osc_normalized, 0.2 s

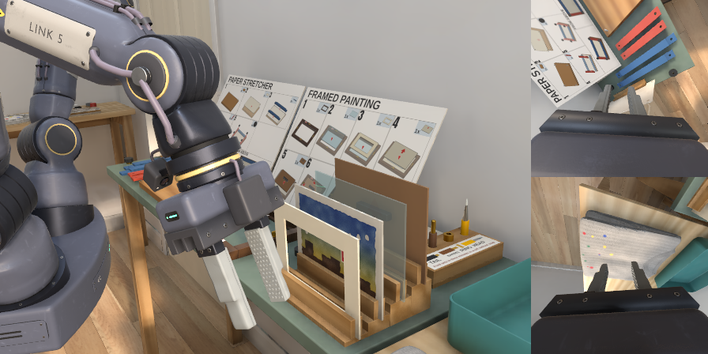R 415 -555 187, 27 -26 -93, 75 66 3, 42. L 281 623 278, 34 -12 -93, -87 34 -36, 30. Base. Camera 364 -966 440, 15 94 -31, 98 -17 -5

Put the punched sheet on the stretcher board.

[-0.001, -0.096, -0.015, -0.058, -0.002, 0.033, 0.24, 0.028, 0.109, -0.034, 0.145, -0.013, -0.173, 0.46, 0.000, 0.000, 0.000]
